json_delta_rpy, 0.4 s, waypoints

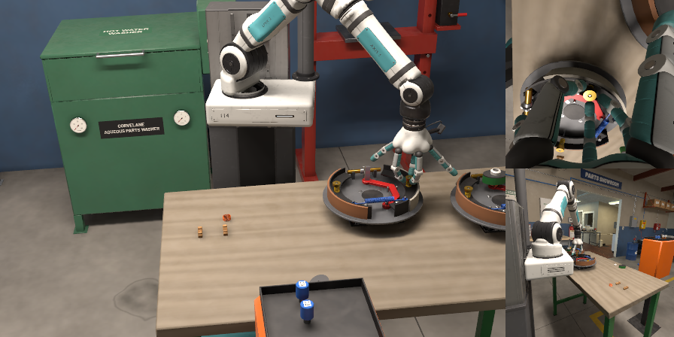R 358 491 103, 0 0 -100, 94 -33 0, 28, tips 0 -22 147, 112 -36 130, 13 18 147, -13 17 146, -113 -37 129. Base. Camera 1966 267 1006, -87 -11 -48, -11 99 -4

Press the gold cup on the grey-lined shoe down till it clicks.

{"arm": {"position": {"x": -0.4, "y": -0.1, "z": -0.9}, "grip": 0.11, "thumb": {"thumb_x": 0.0, "thumb_y": 6.5, "thumb_z": -0.6}, "index": {"index_x": 1.1, "index_y": 0.0, "index_z": -1.1}, "middle": {"middle_x": -2.5, "middle_y": -3.5, "middle_z": 0.0}, "ring": {"ring_x": 2.5, "ring_y": -3.5, "ring_z": 0.0}, "little": {"little_x": -0.1, "little_y": 0.0, "little_z": -0.1}}, "base": {"forward": 0.0, "left": -0.1, "turn_left": 0.0}}
